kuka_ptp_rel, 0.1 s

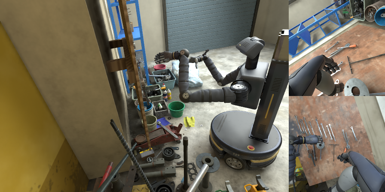R joints 40 17 4 107 -94 76 -153, 532 -108 745, -12 93 -34, 87 27 42, 96, tips 15 -12 123, 21 106 124, 4 106 125, -13 107 122, -28 104 102. L joints 83 26 -36 98 19 -91 -51, 666 244 894, 70 69 -19, -69 72 10, 40, tips 14 -20 124, 21 -74 126, 4 -74 126, -13 -75 122, -27 -77 109. Torso joints 235. Camera -39 1272 1370, 56 -64 -53, -80 -58 -14

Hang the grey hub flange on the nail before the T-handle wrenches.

L: PTP_REL {A1 0.00, A2 -0.01, A3 -0.01, A4 0.09, A5 -0.02, A6 -0.08, A7 0.03}
L: GRIP(40.0)
